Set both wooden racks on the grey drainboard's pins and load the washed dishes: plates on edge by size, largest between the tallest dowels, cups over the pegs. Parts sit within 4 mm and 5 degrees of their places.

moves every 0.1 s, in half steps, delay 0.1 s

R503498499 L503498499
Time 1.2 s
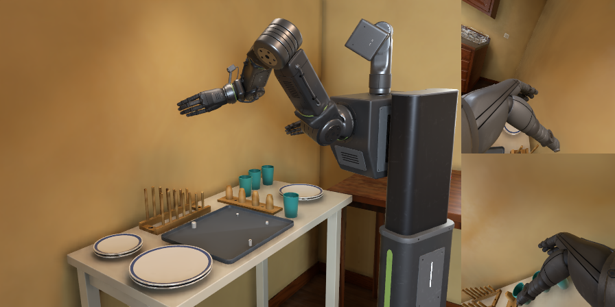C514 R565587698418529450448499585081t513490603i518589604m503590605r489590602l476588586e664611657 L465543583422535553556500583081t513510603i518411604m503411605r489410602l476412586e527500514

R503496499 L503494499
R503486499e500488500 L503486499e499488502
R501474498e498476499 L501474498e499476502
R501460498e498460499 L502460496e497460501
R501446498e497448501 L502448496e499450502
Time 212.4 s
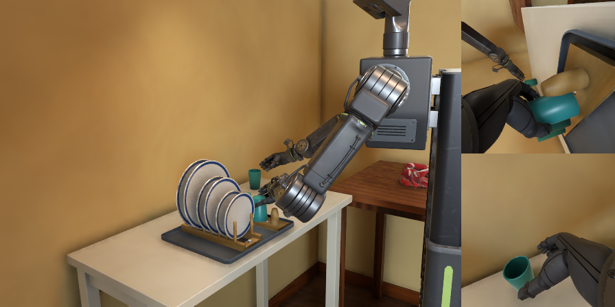C514 R533629701420558482478500597076t513495605i518584605m504583605r490584602l477584588e626559660 L520633599429554545448502415044t512488604i518431605m503432605r489435603l477435592e537591488

hold
hold
R502496496 Lr501503499
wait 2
R490504493
R475514491500498500500
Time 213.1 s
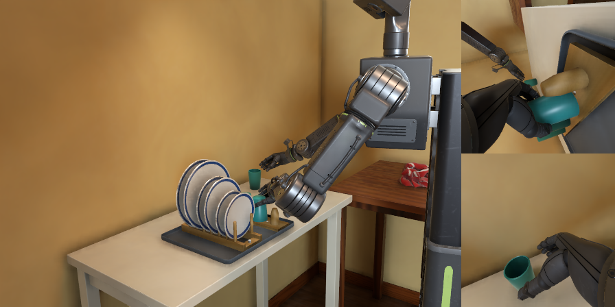C514 R532629700420558482478500597076t513495605i518584605m504583605r490584602l477584588e626559660 L520633599429554545448502415044t512488604i518432605m503432605r490435602l477435592e537590488

R462524487
R459528488
R459528488
R461526489
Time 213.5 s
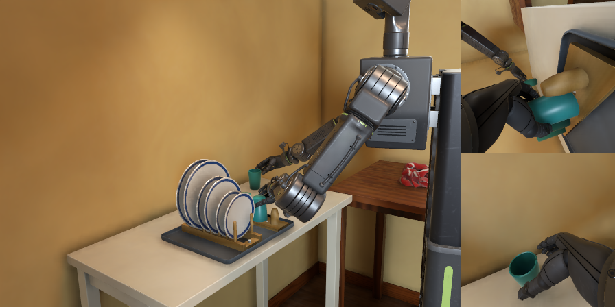C514 R526633699421558481476500597076t513495605i518584605m504583605r490584602l477584588e620564658 L520633599429554545448502415044t512488604i518432605m503432605r490435602l477435592e537590488

R471518491
R484510493
hold
Lt502486498i499509499m500504499r500502500
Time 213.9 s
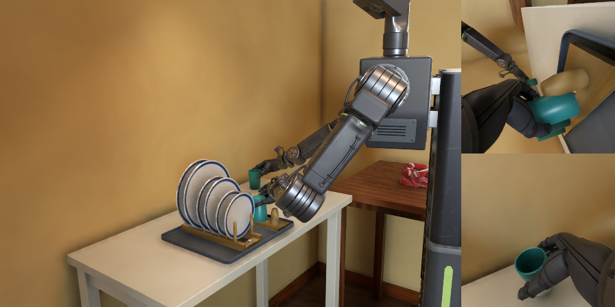C514 R522636698421558481477500597076t513495605i518584605m504583605r490584602l477584588e616568656 L520633599429554545448502415044t512488604i518432605m503432605r490435602l477435592e537590488

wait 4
R501494498
hold
hold
R501496498
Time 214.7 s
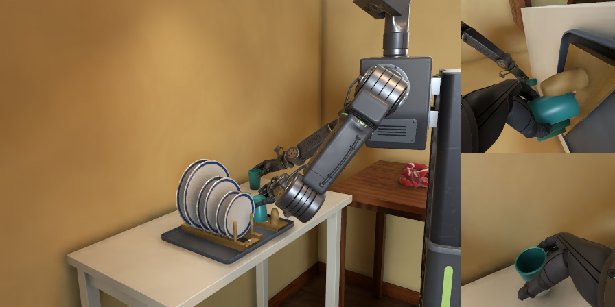C514 R522635698421558481477500597076t513495605i518584605m504583605r490584602l477584588e616567656 L520633599429554545448501415044t512488604i517432605m503432605r489435602l477435592e537590488

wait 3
Rt500503500i499496500m500496500r500497500l500499501 Lt502491499i500506500m500502499r500501500
Rt500509500i499490500m500491500r500491500l500494503 Lt500498500i500501500m500501500
Rt500511500i500488500m500488500r500489500l500491504 Lt500501500i500499500m500499500r500499500l500499500
Rt500510500i500488500m500488500r500489500l500489503 Lt500501500i500499500m500499500r500498500l500498500
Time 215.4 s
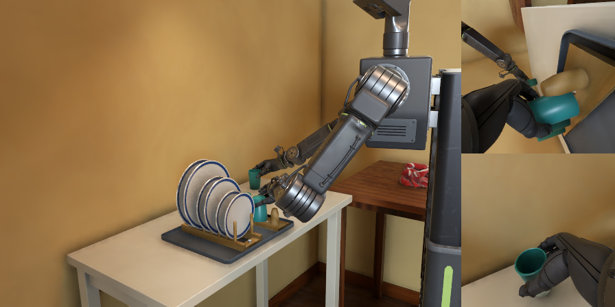C514 R522635698421558481477500597060t513502605i517575605m504575605r490576602l477578590e616567656 L520633599429554545448501415047t512490604i517431605m503431605r489435603l477435592e537590488

Rt500510500i500495500m500495500r500491500l500492501 Lt500502500i500498500m500498500r500497500l500497500
Rt500503500i500495500m500495500r500495500 Lt500502500i500497500m500497500r500497500l500497500
Ri500498500m500499500r500495500l500496500 Lt500507500i500493500m500493500r500491500l500491500
Rt500507500i500495500m500498500l500497500 Lt501511500i500490500m500490500r500486500l500488498
